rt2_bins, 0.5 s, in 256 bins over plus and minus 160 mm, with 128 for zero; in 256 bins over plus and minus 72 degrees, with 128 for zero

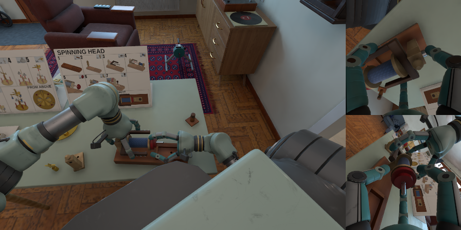R 375 -141 874, 57 82 -7, 74 -48 47, 63, tips 0 -39 146, 34 20 147, -34 20 146. L 437 -55 872, -5 -5 -100, 56 82 -7, 109, tips 0 57 147, 57 -32 147, -58 -32 147. Base. Head -32 52. Camera 88 -42 1429, 52 -33 -79, -54 -84 0

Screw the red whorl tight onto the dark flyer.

0 129 128 126 73 65 152 162 128 132 128 124 125 128 132 126 128 128 128 128 128 128 128 86 128 128 128 128 128 128 129 128 128 128 128 128 128 128
